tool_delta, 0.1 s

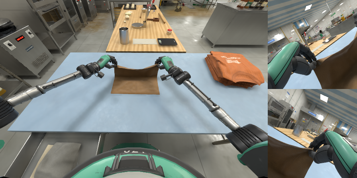R 167 406 532, -33 69 65, -15 -72 68, 0, tips 16 44 122, 21 56 125, 4 55 124, -12 52 122, -28 54 110. L -136 408 533, 46 73 50, -34 67 -66, 0, tips 16 -43 121, 21 -56 124, 4 -56 124, -12 -54 122, -28 -56 110. Base. Head 0 48. Camera 1334, 0 80 61, 100 0 0

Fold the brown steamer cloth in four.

R506488492500500500500t501509496i499492497m500499499r500500500l500500500 L507511495500500500500t500493497i500505498m499502499r500500500l500500500 B500500500
